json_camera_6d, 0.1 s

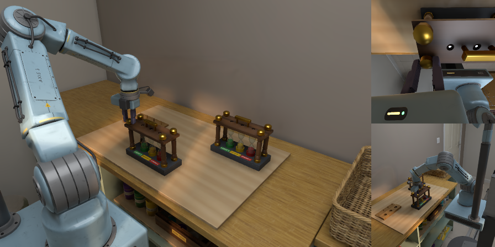R -197 -13 1019, -1 90 45, 87 22 -44, 25. Base. Camera 614, -1 -89 -45
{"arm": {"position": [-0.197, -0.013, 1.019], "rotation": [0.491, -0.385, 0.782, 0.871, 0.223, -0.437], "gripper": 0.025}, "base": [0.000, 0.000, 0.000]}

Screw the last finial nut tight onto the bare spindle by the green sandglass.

{"arm": {"position": [-0.201, -0.009, 1.016], "rotation": [0.843, -0.241, 0.482, 0.539, 0.374, -0.755], "gripper": 0.000}, "base": [0.000, 0.000, 0.000]}
